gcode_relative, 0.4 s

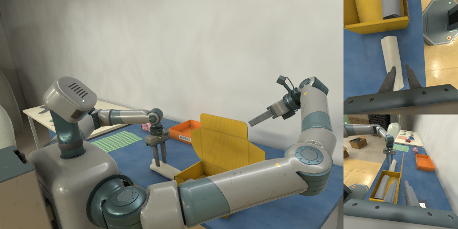R 726 -158 362, -1 82 -58, 100 2 0, 25. L 574 308 88, 0 0 -100, -100 -2 0, 34. Base. Camera -156 -707 751, 61 73 -31, 74 -66 -11

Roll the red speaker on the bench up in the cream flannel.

T1 G91 G1 X0.3 Y0.0 Z-0.2
T2 G91 G1 X46.6 Y0.8 Z-10.0 A0.0 B0.0 C0.0 S34.3
